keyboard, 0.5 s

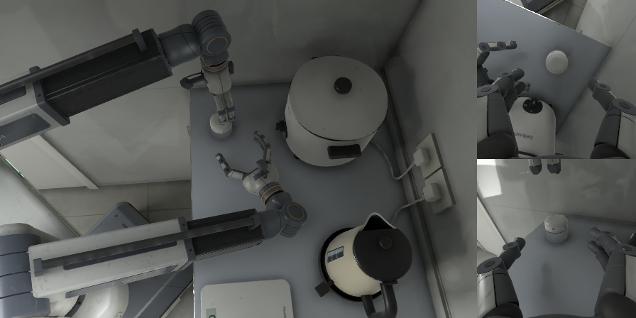R -3 920 418, -49 19 85, 87 0 50, 100, tips 0 -59 146, 12 57 147, -12 58 147. L -56 821 508, 0 100 0, -36 1 93, 99, tips 0 59 145, 12 -57 147, -12 -58 147. Camera 986, -1 92 39, 100 1 0

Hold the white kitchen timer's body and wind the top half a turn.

esc
